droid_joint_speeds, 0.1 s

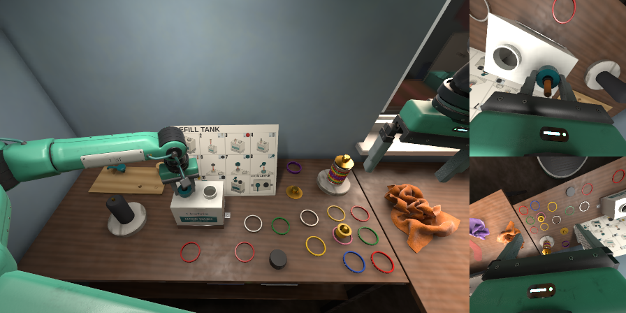R joints 106 57 -79 125 -69 104 -108, 429 -239 472, 0 0 -100, 1 100 0, 110. L joints 72 54 -88 113 -105 83 -94, 511 258 173, 0 1 -100, -44 90 1, 45. Torso joints 736. Base. Camera 135 15 749, 69 13 -71, 18 -98 0

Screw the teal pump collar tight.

[0.00, 0.00, 0.00, 0.00, 0.00, 0.00, 0.00, 0.00, 0.07, 0.01, -0.09, 0.02, -0.01, -0.07, -2.01, 0.62, 0.000, 0.000, 0.000, 0.00]
